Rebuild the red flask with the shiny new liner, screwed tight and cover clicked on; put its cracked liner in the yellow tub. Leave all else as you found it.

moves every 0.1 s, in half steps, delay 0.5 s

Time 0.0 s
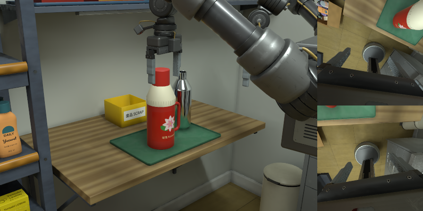C519 R586578546500600500562500578110e624497594 L506563498500600500562500578110e506490436

hold
R500496500 L500496500
R500488500e500488500 L500488500e500488500
R500476500e500476500 L500476500e500476500
R500464500e500464500 L503464499e500464500
R501456498e501458498 L503456499e502458501
R501450498e503454499 L500450500e503454499
R502452501e503454499 L500450500e503454499
R500456500e502456501 L500454500e500456500
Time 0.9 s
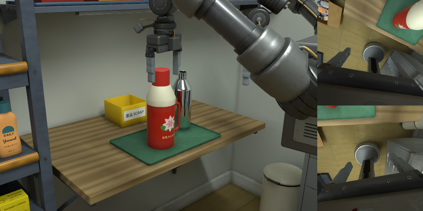C519 R586576546500600500562500578110e624496594 L506561498500600500562500578110e506489436

R500458500e500458500 L500458500e500458500
R500458500e500458500 L500458500e500458500
R500456500e500458500 L500458500e500458500
R500458500e500458500 L500458500e500458500
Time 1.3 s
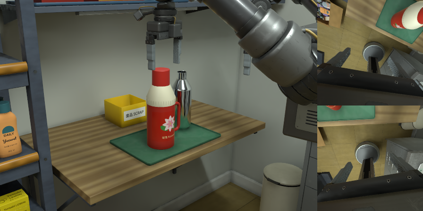C519 R586567546500600500562500578110e625488594 L506552498500600500562500578110e506480436

R500458500e500458500 L500458500e500458500
R500458500e500458500 L500458500e500458500
R500458500e500458500 L500458500e500458500
R500460500e500460500 L500458500e500460500
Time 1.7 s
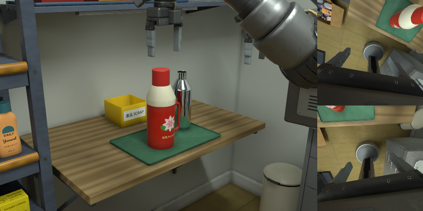C519 R586558546500600500562500578110e625479594 L506542498500600500562500578110e507471436

R500460500e500460500 L500460500e500460500
R500460500e500460500 L500460500e498460499
R501460498e499460502 L501462498e498460499
R501460498e499460502 L501460498e498460499
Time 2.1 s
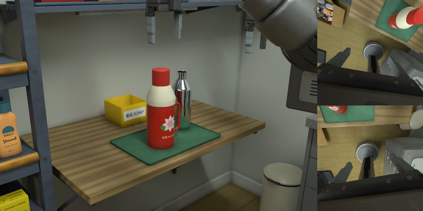C519 R586548546500600500562500578110e625469594 L506533498500600500562500578110e507462436

R500462500e497460501 L500460500e498460499
R500468500e496464502 L500468500e496462500
R502480501e495474502 L500480500e496474500
R500492500
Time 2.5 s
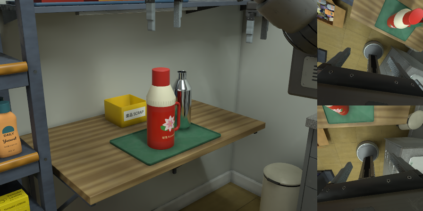C519 R586540546500600500562500578110e625461594 L506525498500600500562500578110e507453436

R500498500
hold
hold
hold
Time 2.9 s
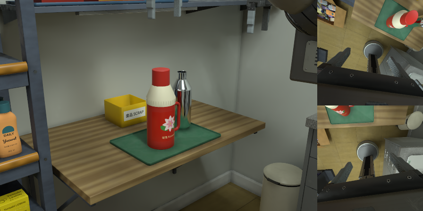C519 R586532546500600500562500578110e624453594 L506517498500600500562500578110e506445436

B501500500
B508500498
B522500495
B537500491
B547499488
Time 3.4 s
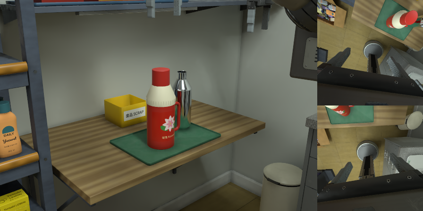C519 R586532546500600500562500578110e624451594 L506517498500600500562500578110e506444436

B553499487
B555499488
B551500490
B540500491
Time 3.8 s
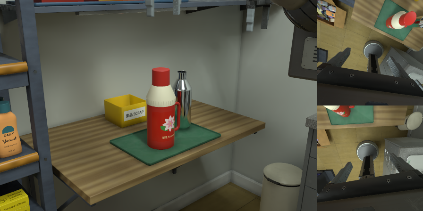C519 R585531547499600500563500578110e622451597 L505516500500600500563500578110e502444439

B526500493
B512500496
hold
hold
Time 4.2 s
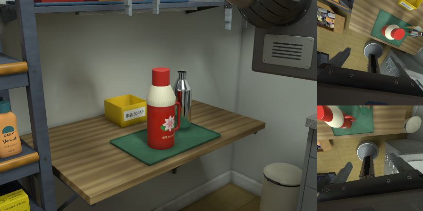C519 R569532565500600500565500576110e610451611 L487518521500600500565500576110e485444458

hold
hold
hold
hold
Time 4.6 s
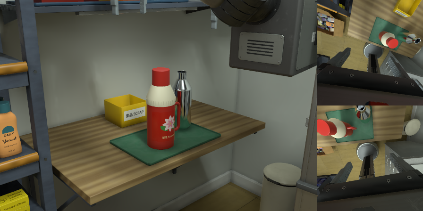C519 R562532574500600500567500574110e603451619 L478518531501600499567500574110e475444469

hold
hold
hold
hold
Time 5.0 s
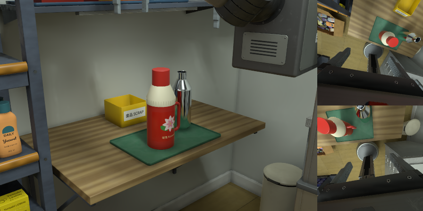C519 R563532573500600500567500574110e603451619 L480517530500600500567500574110e476444468

R495514504500526500460e503490495 L510522515500512500476e502502513
R491530511500556500460e498498496 L520546530500524500500e501510531
R491544516498582499460e489518507 L531568543500536500500e496524548
R490552517498596499460e480532514 L539580552500544500500
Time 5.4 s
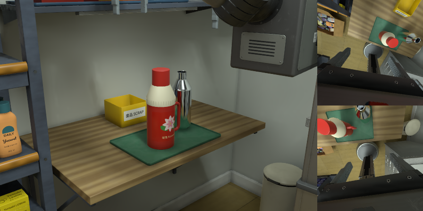C519 R562532573500600500567500574110e603451619 L479517530500600500567500574110e476444468

R490558517502606501462e474538513 L545588555500548500500
R489560515504608500500e468536507 L545588555500546500500
R491560508504608500500 L543586554501546498500
R494560503507608499500e458530497 L543586554503548499500
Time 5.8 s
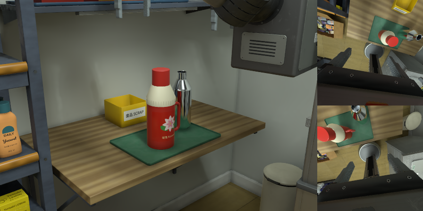C519 R562535574500600500580500560090e603450618 L482522533500600500573500568097e476445472

R496562500509608496500e451516481 L544588552502548501500
R494562499509608492500e446518478 L542586551500546500500
R495562497509608489500e449538489 L538574547500540500500
R498562495505608487500e456552496 L529560537502532501500
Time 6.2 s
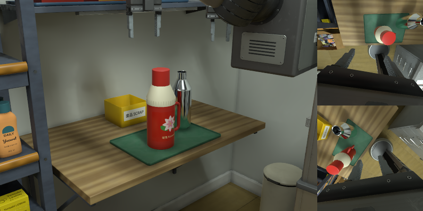C519 R560547577501600501599499490039e598458621 L490540544500600499591501541086e476453486

R499564490504608484500e464560503 L518536522503520499500
R500564484501606482500e474566509
R498562478497606480500
R495560476495606481500
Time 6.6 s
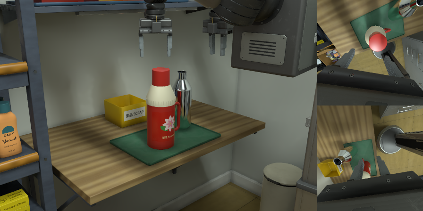C519 R558560578506600504562500422038e587463618 L500558555500600499600500507086e479464503

R492560477489606482500
R491562476484606484500
R489562475480606486500 L502500504
R486558476478604490500
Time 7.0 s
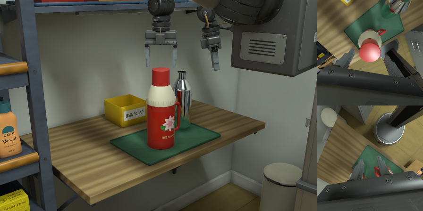C519 R558574576519598497489499401038e579476618 L504567561500600500600500491086e482469509

R480556475473606494500
R475554475473606499500
R472552480474606506500
R469548485475606511500
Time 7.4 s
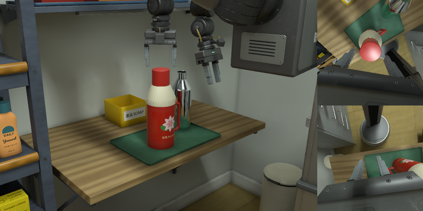C519 R556587571522594473422500437038e584494626 L503566560500600500600500491086e482469509

R465544492478606515500e611602494
R461542496480604519500e598604477
R457538503484604523500e587616460
R457532510488604525500e575630437
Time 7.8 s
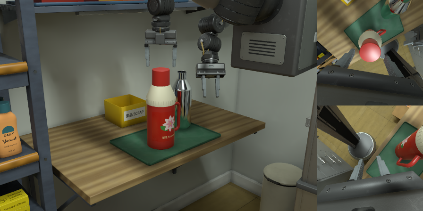C519 R552599565496586449400500509038e602516634 L504567561500600500600500491086e482469509

R462524518494594522500
R464516523499582518500
R463512525500574516500e528648362
R460510530503574515500e514656317
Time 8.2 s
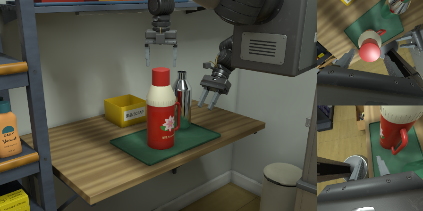C519 R545610563450575456435500576038e625538633 L504566561500600500600500491086e482469509

R466510536504570509500e485634303
R483508525504546505500e477576367
R494502510503520502500
hold
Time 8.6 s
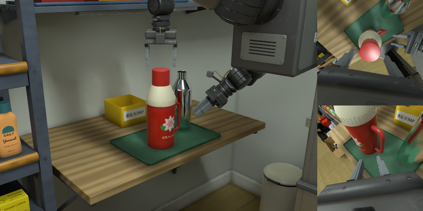C519 R537616567423563497496500600038e636564618 L504566561500600500600500491086e482469509

hold
hold
hold
R498498496 L498498495
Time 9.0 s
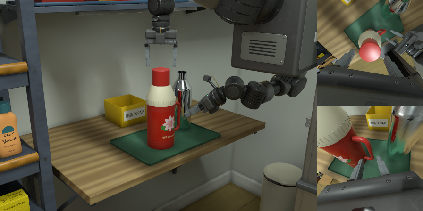C519 R531618572425558532540501592038e636589586 L504566560500600500600500491086e482469509

R497498498
hold
hold
R500500500
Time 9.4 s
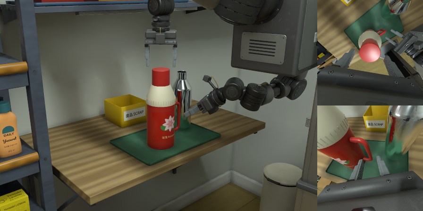C519 R530618573425557534542500591038e635590584 L504567561500600500600500491086e482469509

hold
R490506501 L501514498
R473520510 L500542500
R459530520 L501562503
